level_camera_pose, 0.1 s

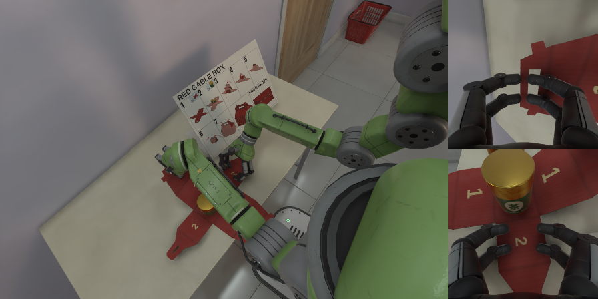R -52 776 362, -44 77 -47, -73 0 69, 40, tips 19 -28 131, 18 28 131, -18 28 130, -18 -28 130. L -272 696 375, -48 81 34, 66 59 -47, 7, tips 19 12 130, 18 -11 130, -18 -11 130, -18 13 131. Base. Camera 791, -9 85 52, 99 10 0
R487694341456577453427500569040t500500500i500500500m500500500r500500500 L432674344452581534566559453007t500500500i500500500m500500500r500500500 B500500500

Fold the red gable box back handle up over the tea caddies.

Rt500501500r500500501 L435669342441569541557572460000t500494496i500510494m500510494r500489494
